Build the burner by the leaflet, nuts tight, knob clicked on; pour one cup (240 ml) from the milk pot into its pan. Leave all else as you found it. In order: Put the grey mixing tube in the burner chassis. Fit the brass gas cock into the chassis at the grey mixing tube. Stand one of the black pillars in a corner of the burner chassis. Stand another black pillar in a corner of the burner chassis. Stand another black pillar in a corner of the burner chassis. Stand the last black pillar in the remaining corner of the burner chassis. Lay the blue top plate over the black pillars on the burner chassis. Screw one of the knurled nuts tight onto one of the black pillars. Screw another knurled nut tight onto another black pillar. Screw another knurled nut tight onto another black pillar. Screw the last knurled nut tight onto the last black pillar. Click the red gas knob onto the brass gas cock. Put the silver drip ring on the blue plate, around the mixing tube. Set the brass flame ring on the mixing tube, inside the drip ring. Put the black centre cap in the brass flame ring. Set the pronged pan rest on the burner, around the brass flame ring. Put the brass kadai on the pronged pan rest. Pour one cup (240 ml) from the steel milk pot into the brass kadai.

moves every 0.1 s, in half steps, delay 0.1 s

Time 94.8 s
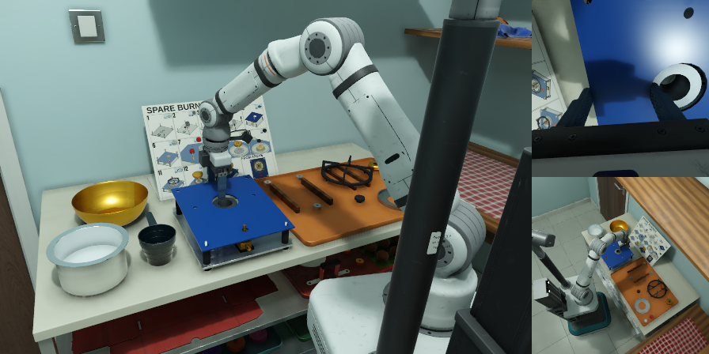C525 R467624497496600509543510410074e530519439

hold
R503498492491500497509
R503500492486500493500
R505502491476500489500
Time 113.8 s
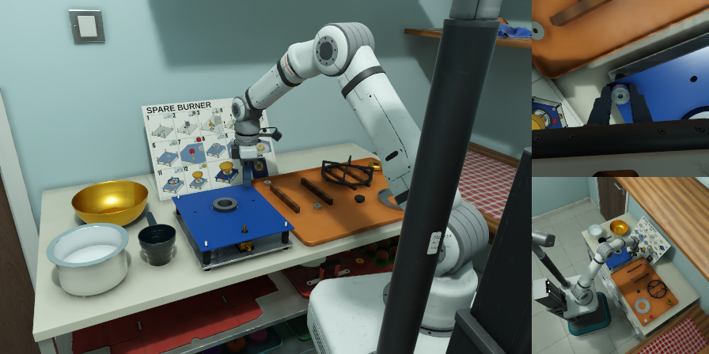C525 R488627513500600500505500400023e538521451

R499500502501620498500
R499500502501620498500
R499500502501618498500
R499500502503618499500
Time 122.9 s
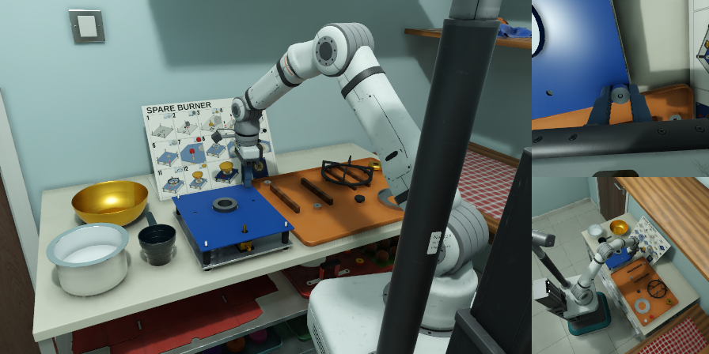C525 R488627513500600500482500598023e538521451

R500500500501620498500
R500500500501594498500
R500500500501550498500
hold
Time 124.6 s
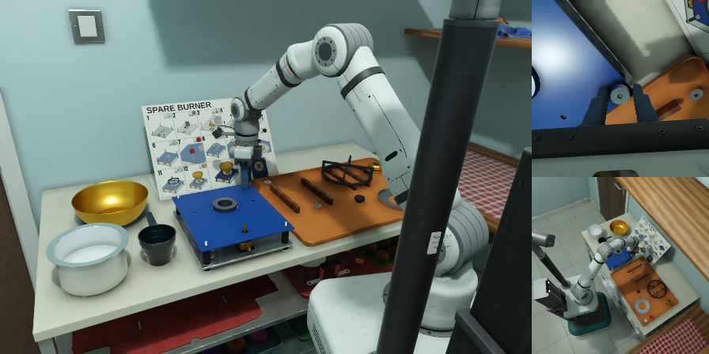C525 R488627513500600500505500600032e538521451

R500500500500382500500
R500500500500382500500
R500500500498382499500
R500498500498382499500
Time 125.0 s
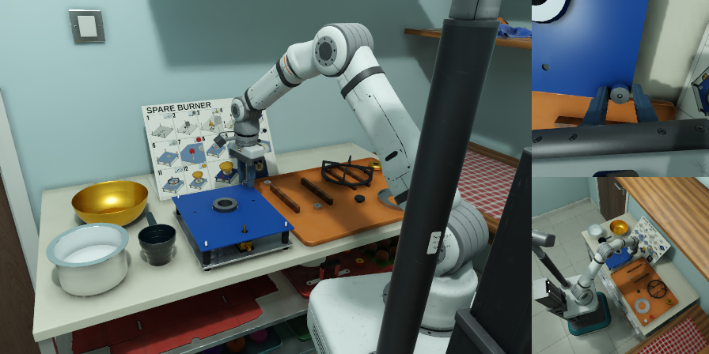C525 R488627513500600500430500572032e538521451

R500498500499382502500
R500500500499380502500
R503500499499382502500
R500500500498382499500
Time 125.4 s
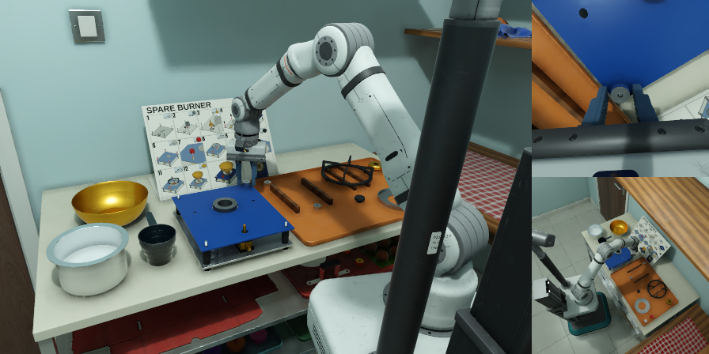C525 R488627513500600500400500497032e538521451

R500500500500382500500
R500500500500382500500
R500498500499390502500
R500498500500426500500
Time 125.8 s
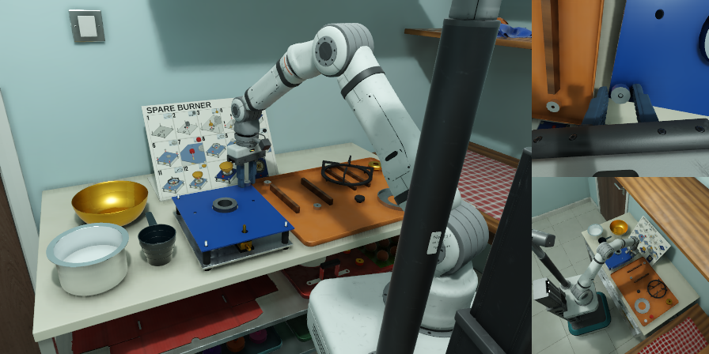C525 R488627513500600500434500425032e538521451

hold
hold
R500500500500500500492
hold
hold
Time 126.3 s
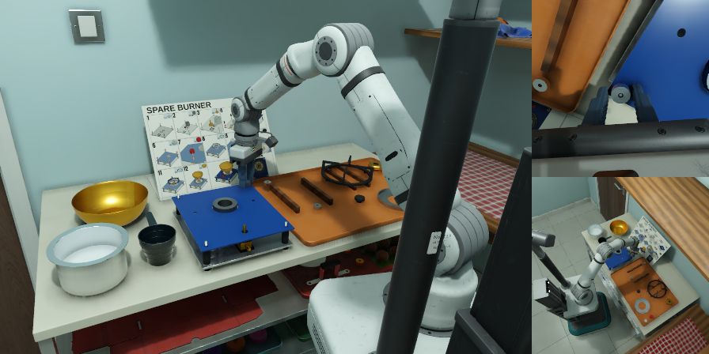C525 R488627514500600500452500412032e538521451

hold
R502500501500500500492
hold
R502500501500508500492
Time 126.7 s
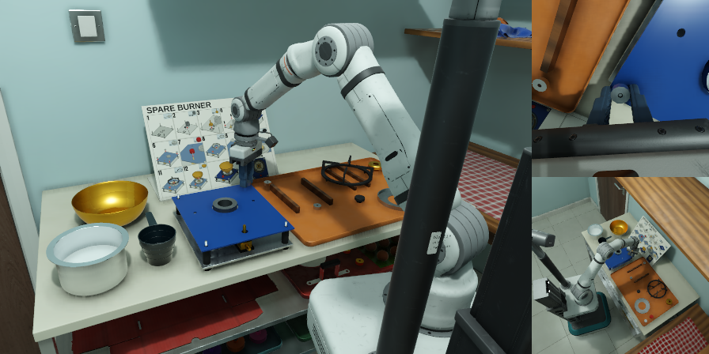C525 R488627513500600500452500412024e538521451

R502500501500546500500
R502500501500588500500
R502500501500614500500
R500500500501620498500
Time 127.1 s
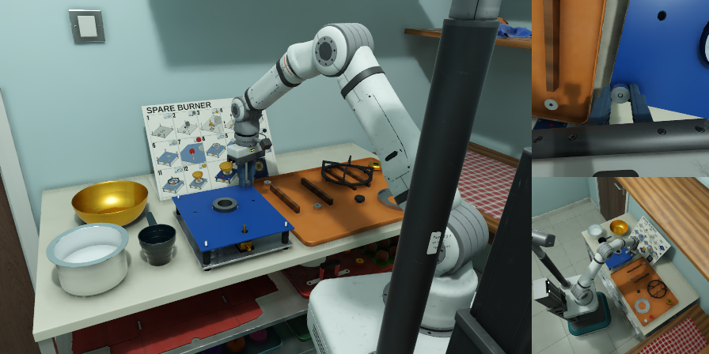C525 R488627513500600500422500437023e538521451

R500500500501620498500
R500498500501618498500
R500498500501618498500
R500498500501618498500
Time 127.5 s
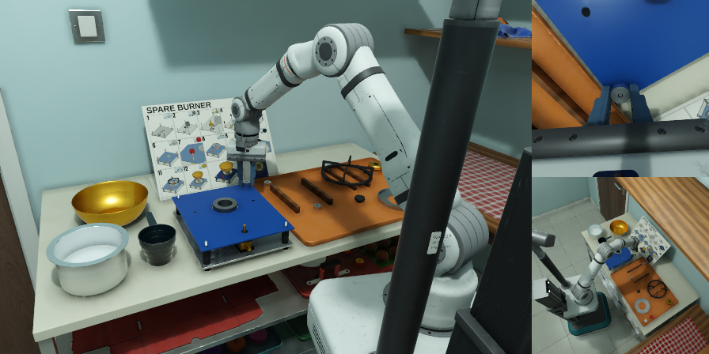C525 R488627513500600500401500515023e538521451

R500498500501618498500
R500498500501618498500
R500500500503620499500
R498500499503622499500
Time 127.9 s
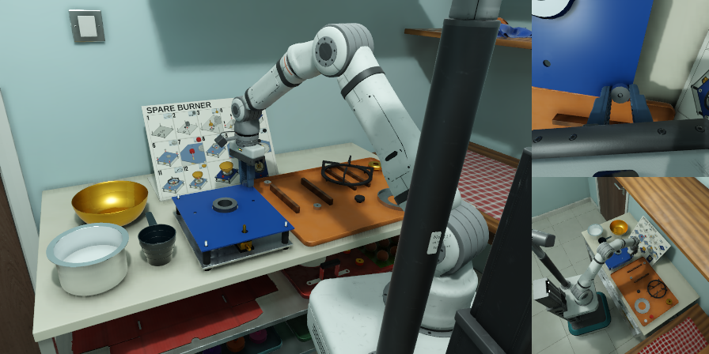C525 R488627513500600500443500582023e538521451

R498500499501622498500
R500500500500620500500
R502500501500620500500
R500500500502614501500
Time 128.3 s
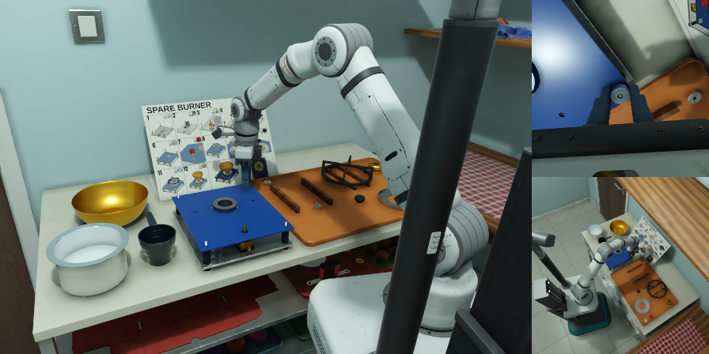C525 R488627513500600500521500598024e538521451

R500500500501576498500
hold
hold
hold
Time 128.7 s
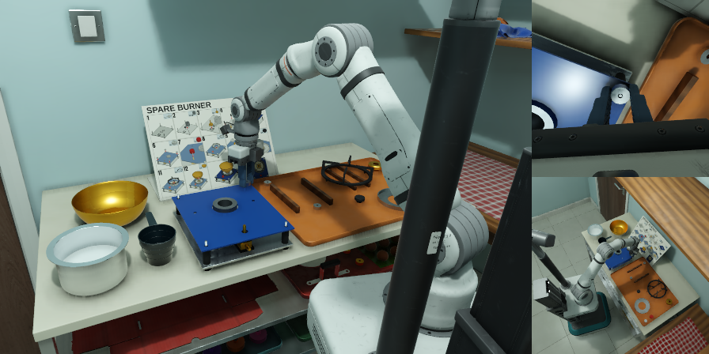C525 R488627513500600500560500580023e538521451

R500498500500502500511
hold
hold
R500500500
hold
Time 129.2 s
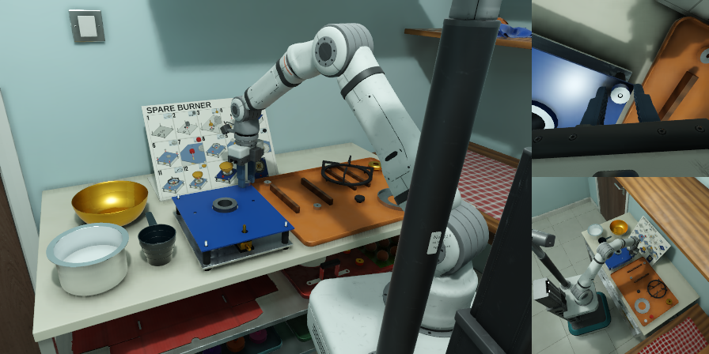C525 R488627513500600500561500579034e538521451

hold
R500484500
R501468503500494500500
R506454513500470500500
R513454522500444500505
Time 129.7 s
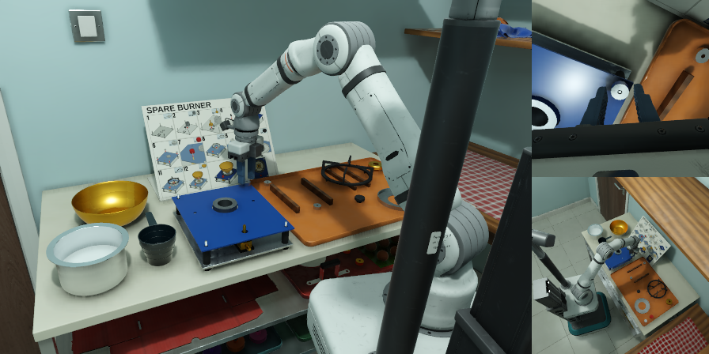C525 R488623514500600500558500581034e538521450

R516466531499426502500
R518482534499418502500
R518496534500416500500
R520502535500416500500
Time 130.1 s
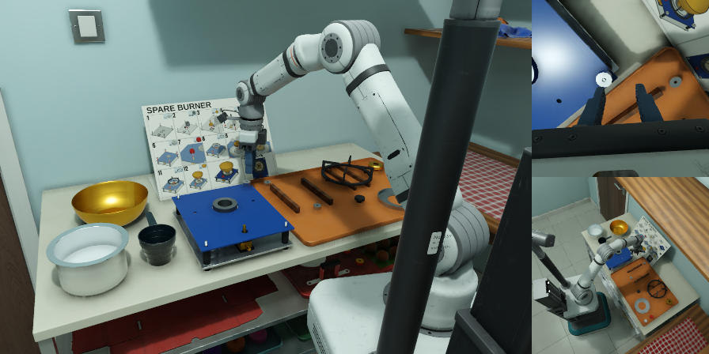C525 R491617520500600500510500599039e541520451

R518504534500416500500
R520506535498416499500
R518506534498414499500
R518504534499414502500
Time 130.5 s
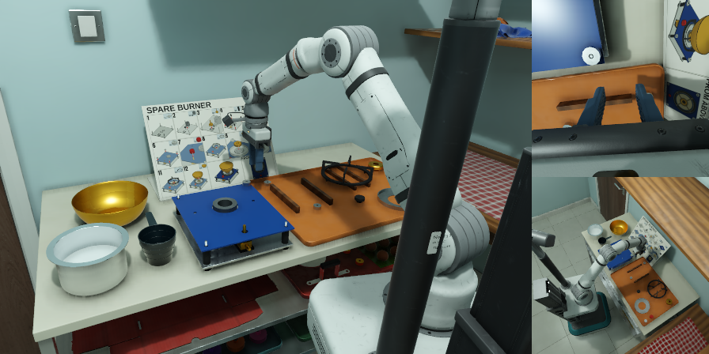C525 R495618527501600500454501589039e542523455

R518506534499416502500
R520506535499416502500
R518506534500416500500
R520506533500416500500
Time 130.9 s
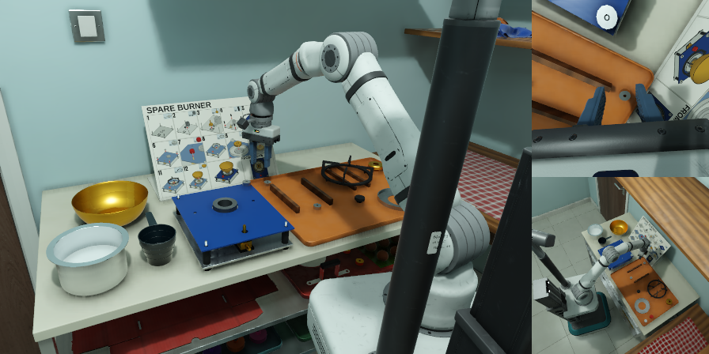C525 R499619534500600500412500547039e543526460

R518504534500416500500
R518504534499416502500
R518506532499418502500
R517504529500426500500
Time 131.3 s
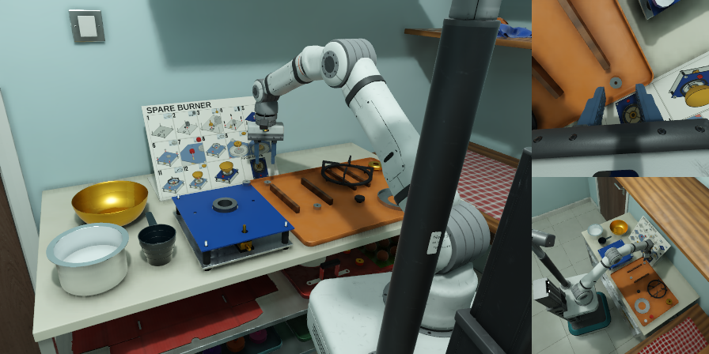C525 R502620541500600500400500491039e544530464

R512504521500444500500
R507502515500462500500
R506500508500480500500
hold
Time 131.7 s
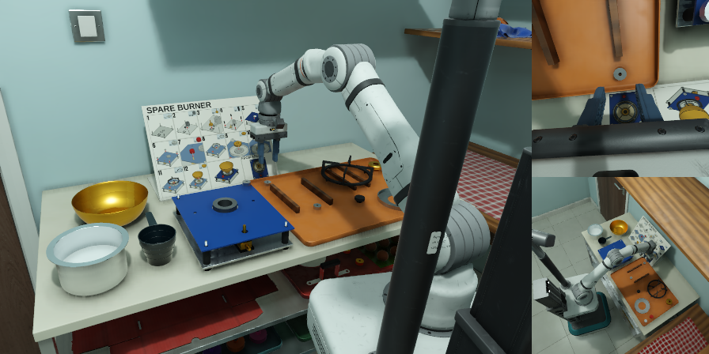C525 R505621545500600499410500456039e545532467

hold
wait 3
R499500497
hold
hold
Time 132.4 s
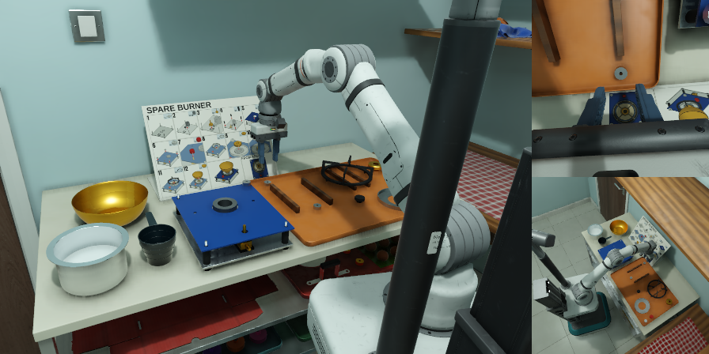C525 R505621545500600499411500455039e545533467

hold
R500510500
R500526500
R500554500
R500574500
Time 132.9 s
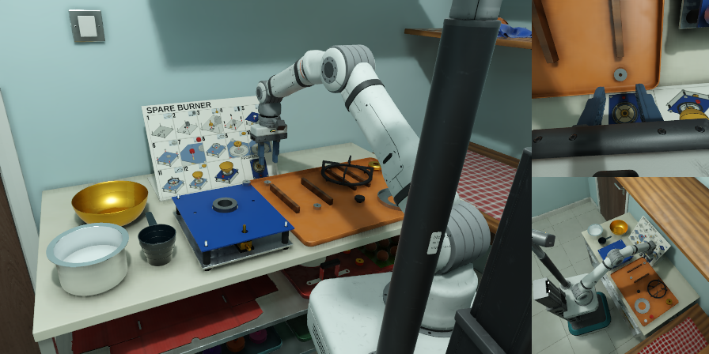C525 R505624545500600500411500455039e545533468

R501578498
R501570498
R500548500502500501500
R500532500
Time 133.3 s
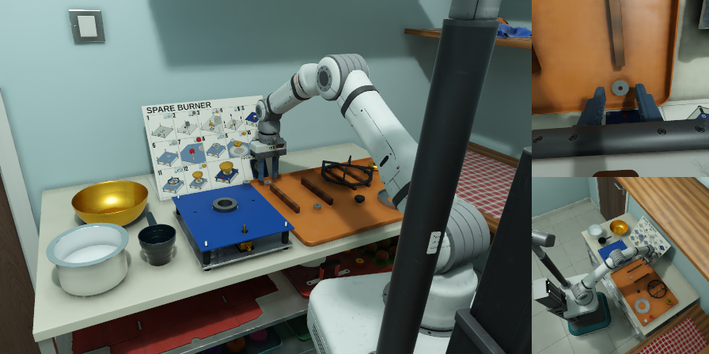C525 R505638545500600499411500455039e543539471

R500512500
R501504498
hold
hold
hold
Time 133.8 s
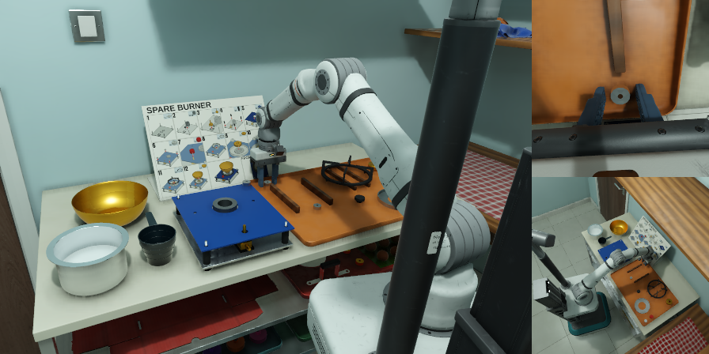C525 R505642545500600500411500455039e542540472

R500500500500500500492
hold
hold
R500498500500500500492
hold
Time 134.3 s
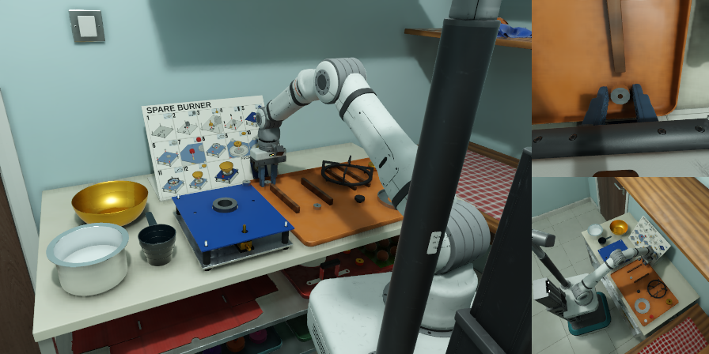C525 R505642545500600500411500455027e542540472

R500500500500500500492
R500500500
R500500500500500500492
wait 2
R500484500
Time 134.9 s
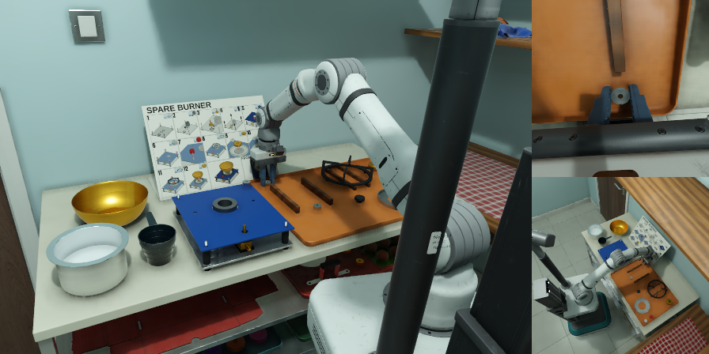C525 R505642545500600500411500455023e542541472

R500464500
R500430500
R499406496500498500500
R495392483500484500500
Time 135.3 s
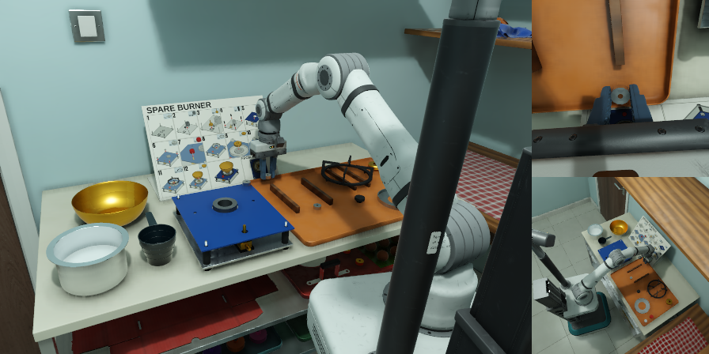C525 R505633545500600500411500455023e543538470

R489400464500466500500
R481434434500440500500
R475472408498418499500
R470496394498404499500
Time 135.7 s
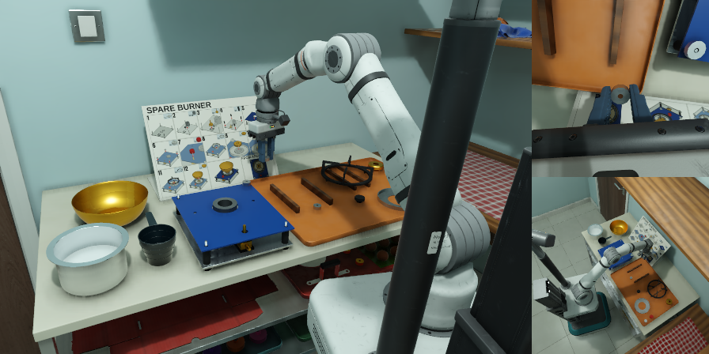C525 R502617536500600501428500430023e545527462

R470502394498402499500
R472504394497402501500
R472504394497402501500
R472504394499400502500
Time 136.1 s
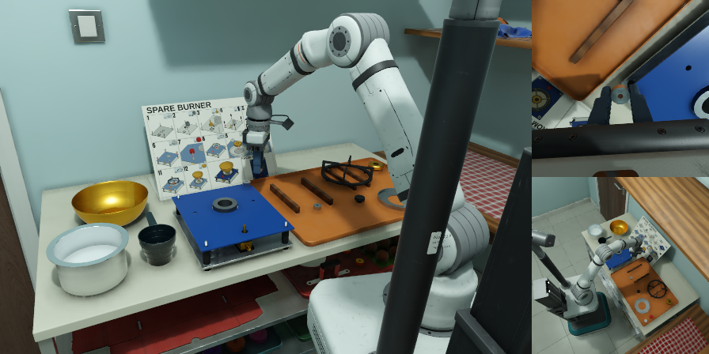C525 R496617514500600500488500401023e544517449

R470504394500400500500
R470504394500402500500
R469504396498402499500
R472504394497402501500
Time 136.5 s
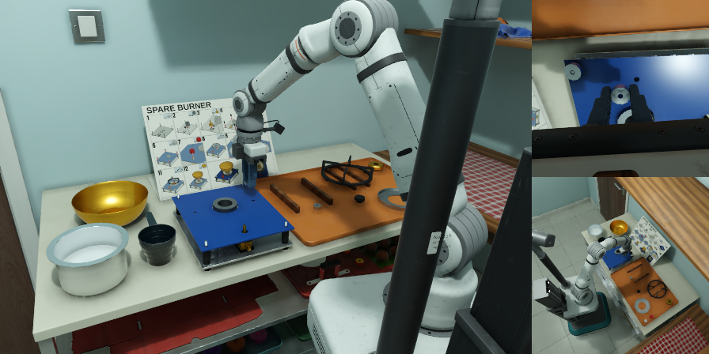C525 R490618493500600501555500416023e544510437

R472504394497402501500
R472504394497402501500
R469504396500400500500
R471504396500402500500
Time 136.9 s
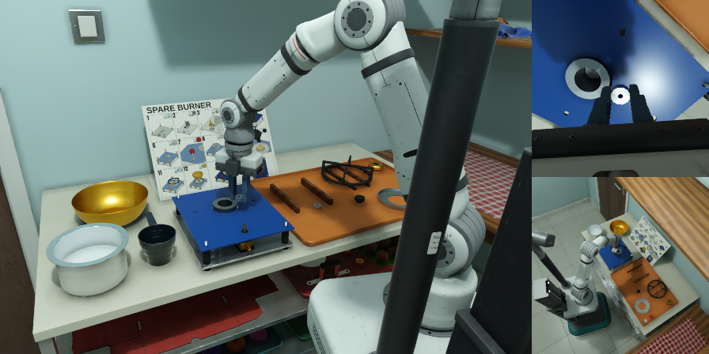C525 R484619471500600500595500470023e543506427

R471502396497402501500
R472504394497402501500
R471504396498402499500
R472504401498408499500
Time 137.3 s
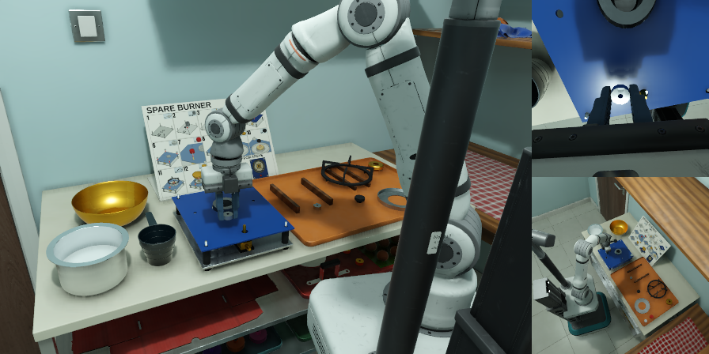C525 R478620450500600500592500538023e542503417

R475504410497416501500
R480504431497434501500
R487502453500454500500
R494500476500476500500
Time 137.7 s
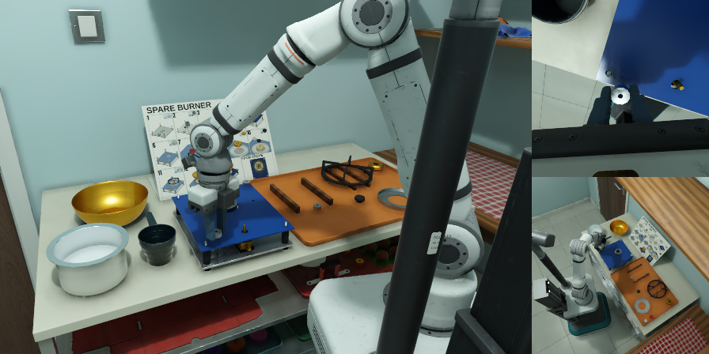C525 R473621433500600500560500580023e541503410

hold
hold
hold
hold
hold
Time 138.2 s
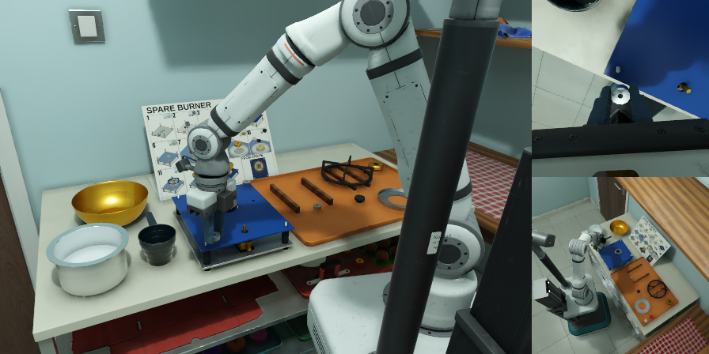C525 R473621432500600500554500584023e540503409

hold
hold
R499500502
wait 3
R490502505
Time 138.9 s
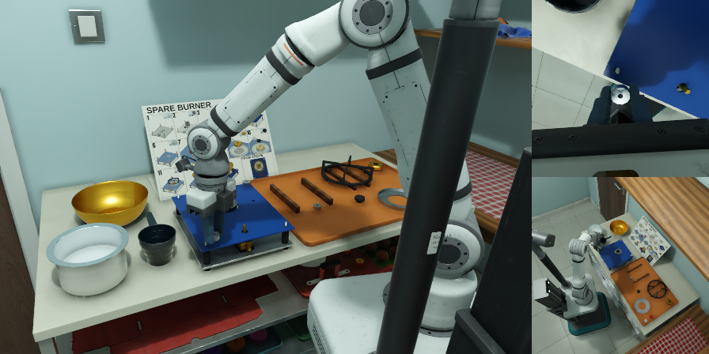C525 R473621432500600500554500584023e540503409

R479506512
R471508517
R473510516
R487512508
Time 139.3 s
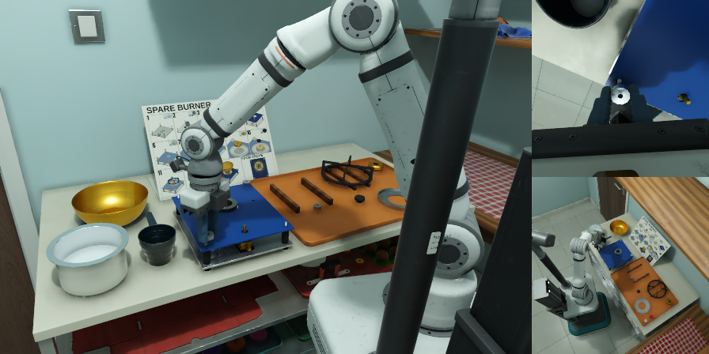C525 R469622434500600500554500584023e537504411

R499516502
R503518499
R500518500
R500512500
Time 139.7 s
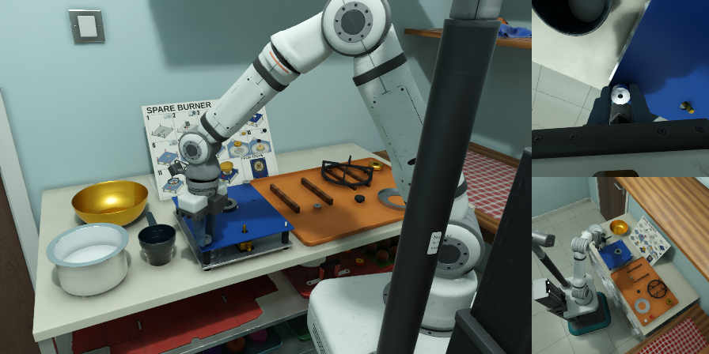C525 R468626435500600500554500584023e534506412

hold
hold
R500500500500546500500
R500500500500592500500
